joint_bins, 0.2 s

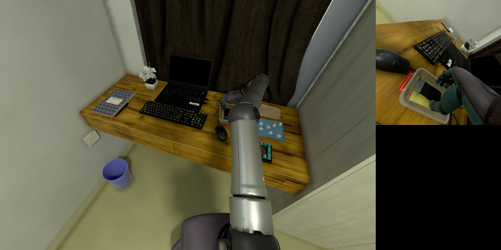R joints 5 72 -45 35 80 88 -110, 731 -88 72, 10 -3 -99, 24 97 0, 47, tips 15 16 124, 21 77 125, 4 78 125, -12 78 122, -27 81 110. Torso joints 559. Base. Camera 23 154 694, 68 1 -74, 1 -100 0

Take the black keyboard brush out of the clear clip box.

127 131 130 130 128 124 124 125 128 128 128 128 128 128 128 128 128 128 128 128 128 128 128 128 128 128 128
